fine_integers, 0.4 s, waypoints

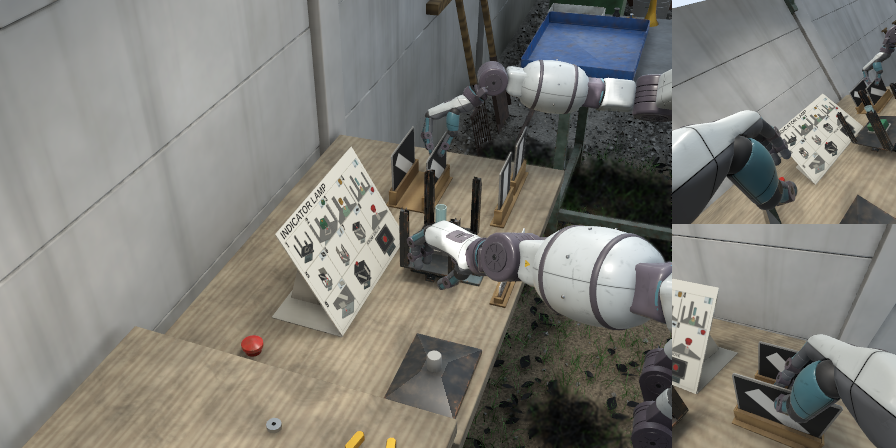R 764 -333 914, 4 41 -91, 100 0 4, 2, tips 22 45 153, 34 66 155, 9 67 155. L 529 409 1091, 38 -18 -91, -82 38 -42, 37, tips 22 -29 153, 34 -87 155, 9 -87 155. Base. Camera 170 1526 2029, 37 -73 -57, -91 -41 -6
76427,-33329,91365,-19974,-20105,-4710,151,2167,4452,15337,3428,6617,15506,895,6668,15479,52896,40888,109070,-15371,24179,-5334,3743,2167,-2929,15322,3362,-8695,15478,937,-8730,15495,0,0,0

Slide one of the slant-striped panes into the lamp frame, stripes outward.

76436,-33336,91897,-19968,-20109,-4715,4,2363,6958,14409,3124,5344,15008,798,5917,14942,52877,40912,109055,-15370,24179,-5334,3717,2134,-2899,15396,3361,-8736,15479,940,-8724,15497,0,5,1
